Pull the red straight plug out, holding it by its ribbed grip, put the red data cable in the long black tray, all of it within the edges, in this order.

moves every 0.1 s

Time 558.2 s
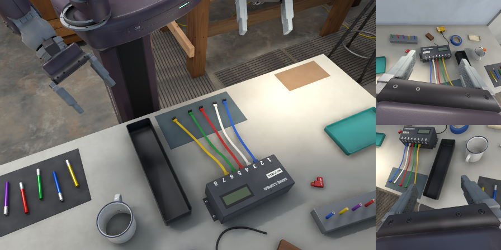C554 R448626365560570462437512423094e411516391 L548593386505555417401496491094e523500462

R500500502 L500500502
B498502495
B494506481
B489512463
B485518448
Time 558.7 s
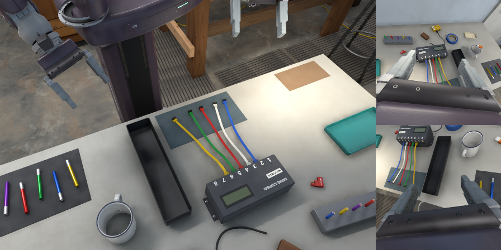C554 R442626370557570458432513428094e408516397 L543593384499556417400496498094e523500462

B482522440
B481523436
L502501502 B483521439
R500501501 B486517449
B490512464
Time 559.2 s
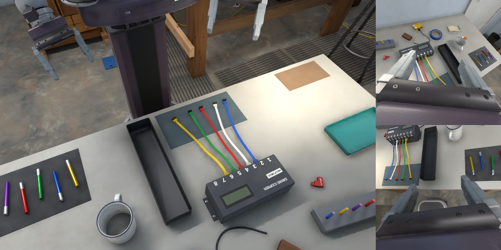C554 R426625391547570446418512444094e399516424 L528593383482555419402496519094e525500463

B495506482
hold
hold
hold
hold
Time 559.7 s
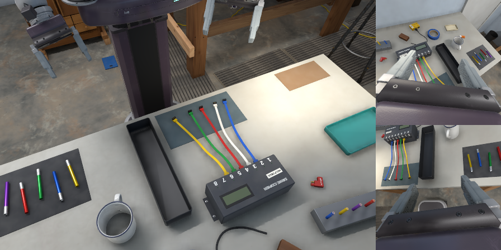C554 R425626392546570446417512445094e398516428 L526593382480556419402496521094e526500463

hold
hold
hold
hold
R501501502 L500502502
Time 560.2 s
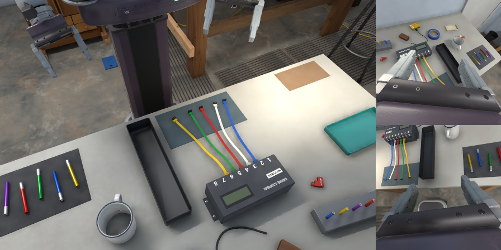C554 R425626393546570446417512445094e398516428 L527593382480556419402496521094e526500463

R501506502e499509491 L501506503e499508493
R500514503e499517491 L502513503e499516493
R500521503e498524491 L502521502e500523491
R500526503e496529490 L501527502e501526488
R500527502e496530490 L501528502e501527488
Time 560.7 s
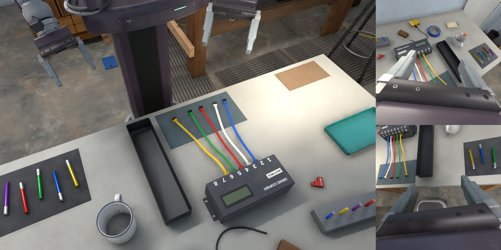C554 R426636393546570446417512445094e397525427 L526603383480556419402496521094e526508462

R499524502e498527491 L501525502e500526491
R500522503e500524492 L501522502e499525494
R500522504e500525492 L501521502e498524494
R500521503e499524492 L502521502e499524493
R500520502e500522492 L502520502e499523494
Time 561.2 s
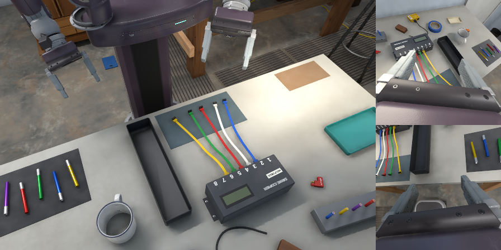C554 R425648393546570446417512445094e397537427 L527615383480555419402496521094e526520461

R500515502e503518494 L501516502e497520498
R500507503 Le497513498
hold
hold
hold
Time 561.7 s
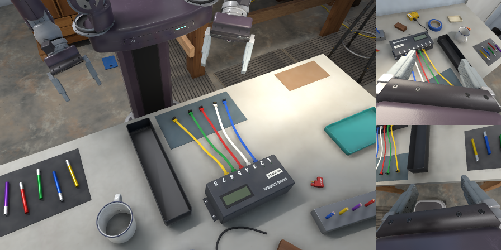C554 R425651393546570446417512445094e399541428 L526617383480555419402496521094e525525463

hold
L503504499502498500460
L504506496505496500460
L505510491509493499460
L506512487512491498460
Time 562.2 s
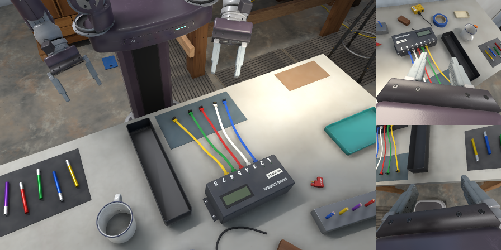C554 R425651393546570446417512445094e398541428 L528621379487563424401495513036e525525461

L506514485514489498465
L507515485514488498500
L508518484514488498500
L509520482513487498500
L508519485507489498500
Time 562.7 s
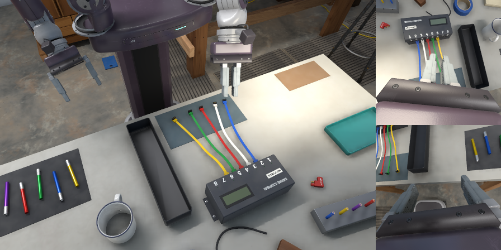C554 R425651393546570446417512445094e399541428 L532630369504581441401498490015e522528450

L506516489501492498500
L505515493499494498500
L505516494499494499500
L506516493499494499500
L506516492498495498500
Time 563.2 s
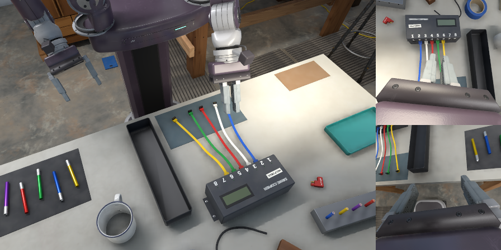C554 R425651393546570446417512445094e399541428 L534639364513580442402501479015e520545452

L506516493495495498500
R500500502 L505515495494495498500
L505515496494496498500e497530494
L506516496494496498500e498519484
L505517495494496498500e498515480
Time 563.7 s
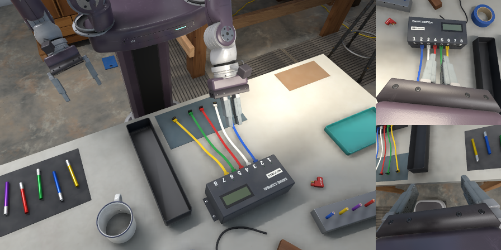C554 R425651393546570446417512445094e399541428 L537648359521574436405502470015e519560453

L504518494493496498500e498515478
L504521494493496498500e498517476
L504521494493496498500
L505522494493496498500e498522477
L506528492492496498500
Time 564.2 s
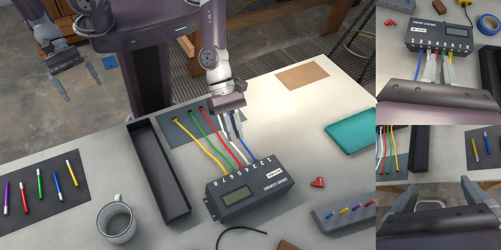C554 R425650393546570446417512445094e399541428 L539658354530565430407502463015e518570446

L507535489491496498500e498533466
L507533492493496498500e499529466
Re498503492 L505523495495498499500e499522475
L503513499
hold
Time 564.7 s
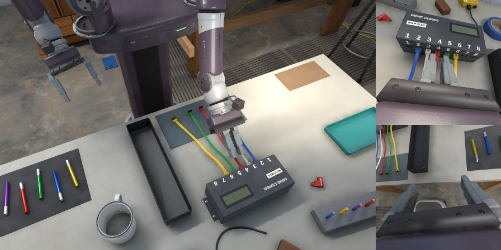C554 R425651392546570446417512445094e399541428 L541671349534558426409500458015e519581436

hold
hold
hold
hold
L502500503
L502500504
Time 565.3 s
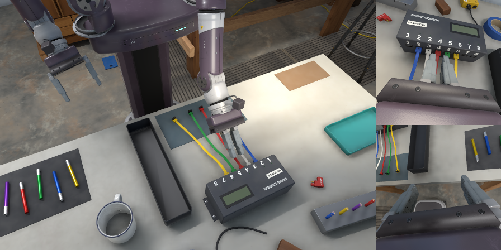C554 R425651392546570446417512445094e399541428 L541671350534558426409500458015e519581436

L502500504
hold
hold
L503502499
L505504495500499500500
L506506492
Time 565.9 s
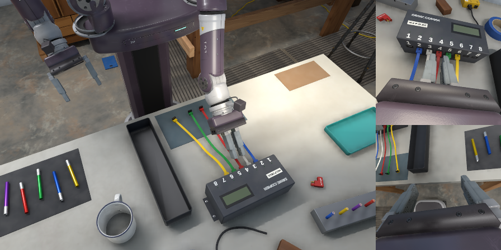C554 R425651393546570446417512445094e399541428 L542672348534558426409500458015e519583435

L506506492
L506505493
L506504494
L504504497
L503503498
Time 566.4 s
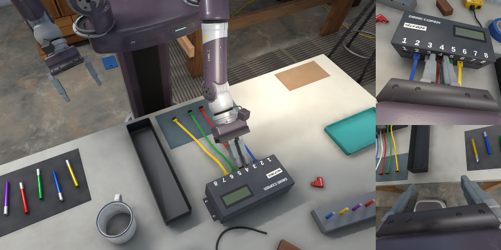C554 R426651392546570446417512445094e399541428 L545674343535558426409500458015e520586432

L501503501
L501503502
L500504502
L500505503
L499506503
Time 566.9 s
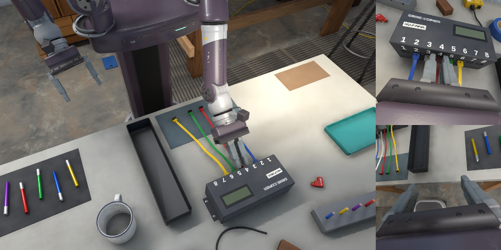C554 R425651393546570446417512445094e399541428 L544675343535557426410500457015e520588431

L499506503
L499507503
L499506502
L501507502
L502507501
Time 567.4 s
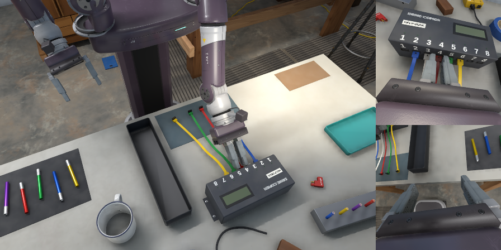C554 R425650393546570446417512445094e399541428 L544676344536557426410501457015e520588431

hold
hold
L500503505
L499499508
L498491508
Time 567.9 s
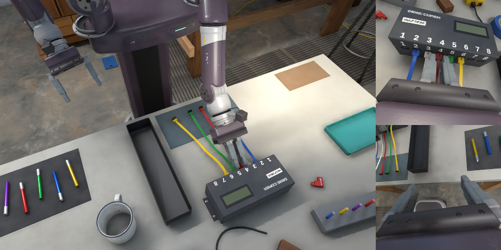C554 R426651392546570446417512445094e399541428 L544676345535558426409500457015e520588432

L498488509
L499492506
hold
hold
hold
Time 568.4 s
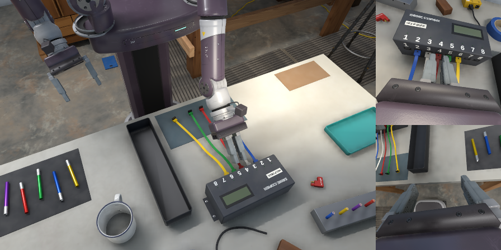C554 R425651392546570446417512445094e399541428 L543673346535558426409500458015e520585434

L502501500
L502501497
L503502496
L503503496
L503502497
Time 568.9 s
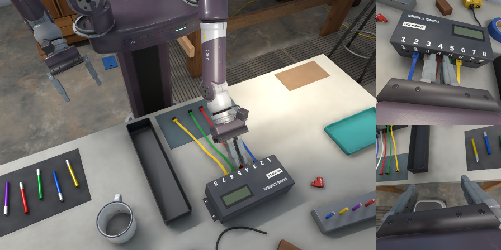C554 R425651392546570446417512445094e399541428 L544674344535558426409500458015e520586432

L502503500
L502503502
L502503502
L502504503
L502505504500500500500
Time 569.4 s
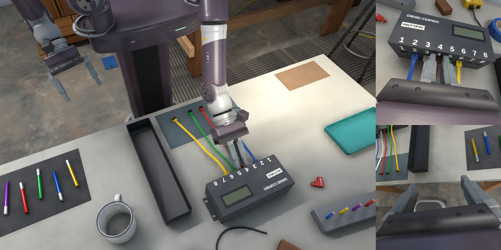C554 R425651393546570446417512445094e399541428 L544675343535557426409500458015e520587431

L502506505
L502507505
L503507505
hold
L503504501
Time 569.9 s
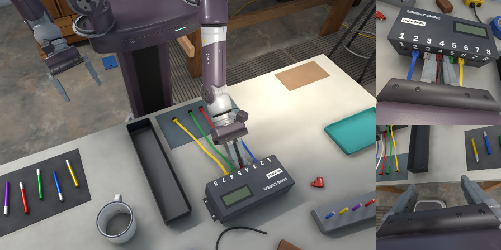C554 R425651392546570446417512445094e399541428 L544677344534557426409500458015e520589432

L502502500
hold
hold
hold
L501500502500500500485
